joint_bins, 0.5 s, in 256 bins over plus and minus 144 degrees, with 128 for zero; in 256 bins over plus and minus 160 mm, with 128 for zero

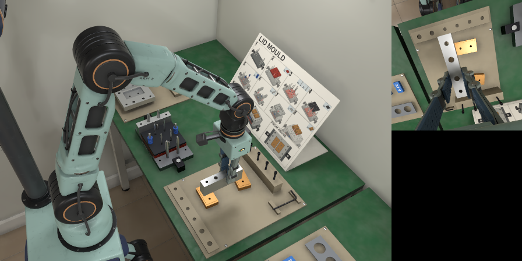R joints -3 14 2 117 -1 48 -4, 436 39 157, 0 0 -100, -17 99 0, 23. Torso joints 335. Base. Camera 115 -566 1059, 23 64 -73, 94 -33 1

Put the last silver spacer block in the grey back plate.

117 127 133 129 127 128 144 18 128 128 128 128
